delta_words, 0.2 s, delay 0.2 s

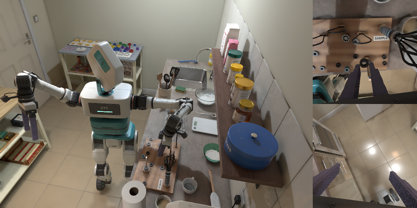R -598 784 747, -1 94 -34, -68 25 69, 128. L 59 985 807, -23 97 0, -9 -2 -100, 23. Base. Camera 1193, 2 61 79, 100 -4 0

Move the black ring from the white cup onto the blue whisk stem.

R right 0 L left 74 down 16 away 12 tipaway 1 cw 24 close 1 B500500500
